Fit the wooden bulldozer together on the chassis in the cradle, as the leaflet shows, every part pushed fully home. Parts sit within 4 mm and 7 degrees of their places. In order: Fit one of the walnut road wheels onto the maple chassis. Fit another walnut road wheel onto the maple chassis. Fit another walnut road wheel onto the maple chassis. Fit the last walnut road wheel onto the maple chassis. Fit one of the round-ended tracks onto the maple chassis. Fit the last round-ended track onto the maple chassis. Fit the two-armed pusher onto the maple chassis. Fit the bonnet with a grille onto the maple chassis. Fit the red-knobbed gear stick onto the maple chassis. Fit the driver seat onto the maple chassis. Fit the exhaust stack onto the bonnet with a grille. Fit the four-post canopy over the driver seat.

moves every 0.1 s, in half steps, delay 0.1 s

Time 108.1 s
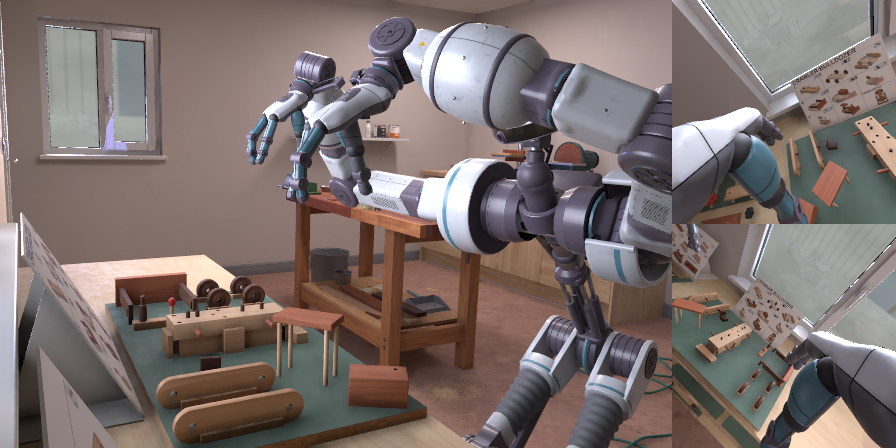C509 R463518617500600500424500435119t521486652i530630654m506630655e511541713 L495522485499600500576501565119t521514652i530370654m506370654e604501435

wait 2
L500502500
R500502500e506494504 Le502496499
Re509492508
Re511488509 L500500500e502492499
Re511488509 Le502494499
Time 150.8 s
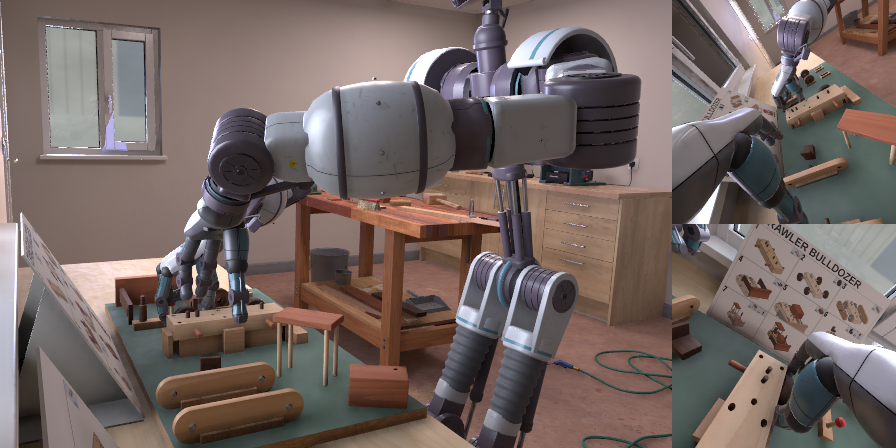C509 R425592527501600497410500455030t521523653i522591655m509555579e463538655 L453562458499600500560500420119t521514652i530370654m506370654e577495440

R500498500t501505499i501495499
Rt500499500i500501500
hold
Rt500499500
R501494502i500501500
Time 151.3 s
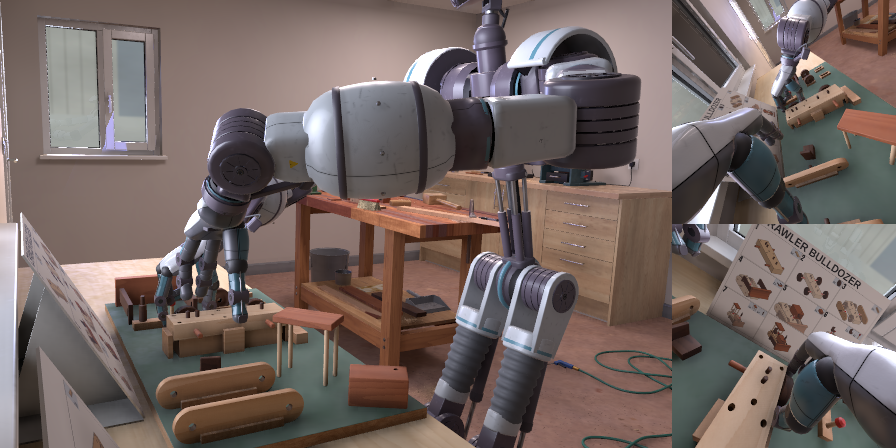C509 R425592527501600497410500455033t521521653i522593655m509555579e463538656 L453562458499600500560500420119t521514652i530370654m506370654e577495440

R497474505t500497500i499503500e491484505
R496450512t500493500i499507500m500499504e485474513
R493430530i500508500m500499508e485468530
R494426551499500503500t500496500i500505500m500498509e487466551
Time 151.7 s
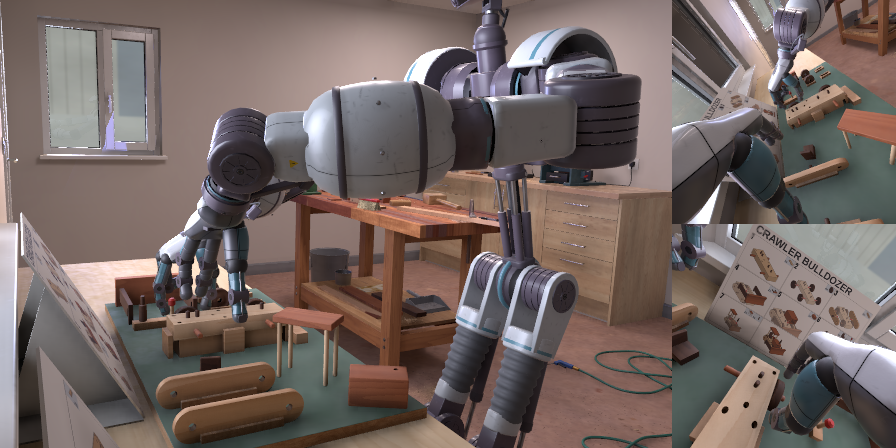C509 R424585528501600496410499456039t521517653i521598655m509555581e461535657 L453562458499600500560501420119t521514652i530370654m506370654e577495440

R496440575497500505500m500500509
R498462596498500507500m500500506
R499482606496500508500m500501504
R500490608497500509500e523476614
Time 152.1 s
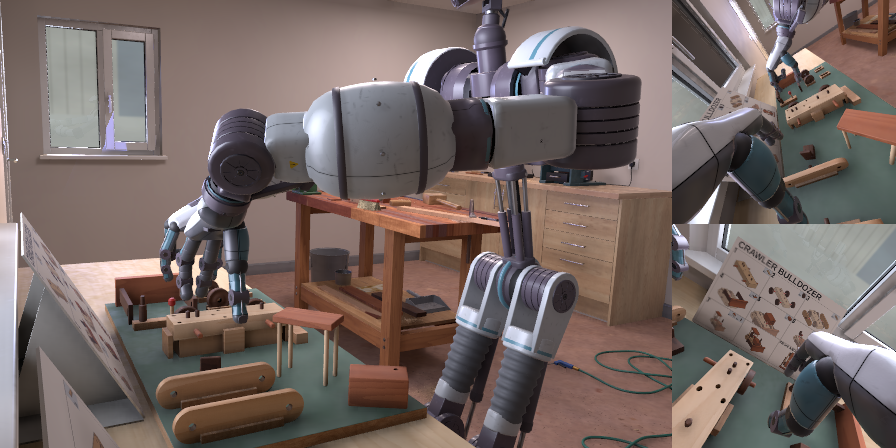C509 R424573546496600495411494456043t521515653i521601655m509554591e461529673 L453563458499600500560501420119t522514652i530370654m506370654e577495440

R502496607497500509500m500500501e530472614
R504500606496498512500m500500501e538472614
R502504607496498512500e544468612
R502508607497500509500e549464608
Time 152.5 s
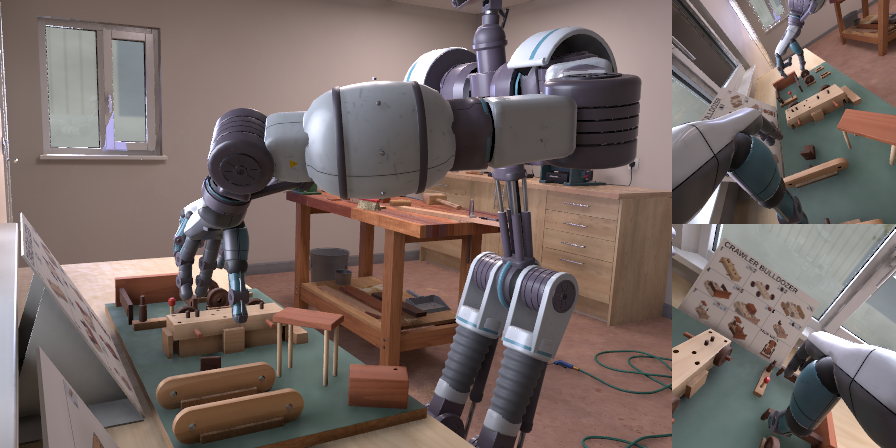C509 R424573571486599491412484455043t521515653i521601655m509554593e470522704 L453563458499600500560501420119t522514652i530370654m506370654e577495440

R501512605497500509500e551460603
R501522603495500510500e554456598
R499536597496500508500
R497540585498500507500
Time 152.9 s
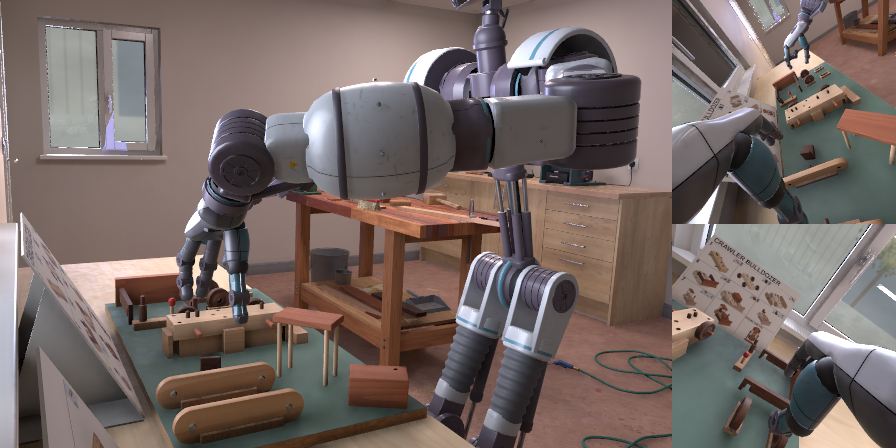C509 R424576591480597488413476456043t521515653i521601655m509554593e479516720 L453563459499600500560500420119t522514652i530370654m506370654e577495440

R497542556
R496540527498500501500
R496524506
hold
